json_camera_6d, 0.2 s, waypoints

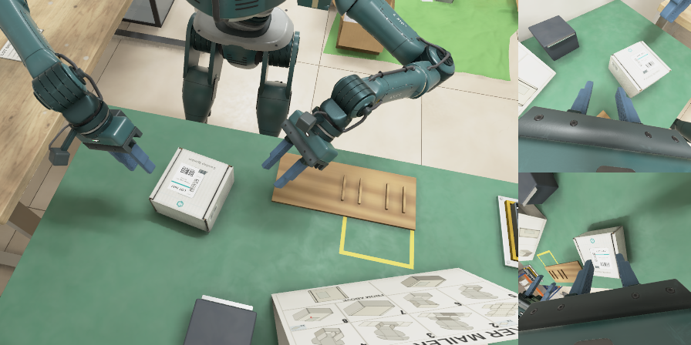R -236 -15 749, 37 57 74, -86 -11 51, 40. L 31 1 755, -66 66 37, -46 -74 49, 40. Base. Camera 829, 3 -48 -88
{"right": {"position": [-0.236, -0.015, 0.749], "rotation": [-0.366, 0.815, -0.449, -0.856, -0.105, 0.507], "gripper": 0.040}, "left": {"position": [0.031, 0.001, 0.755], "rotation": [-0.599, -0.154, -0.786, -0.459, -0.738, 0.495], "gripper": 0.040}, "base": [0.000, 0.000, 0.000]}

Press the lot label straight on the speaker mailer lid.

{"done": true}
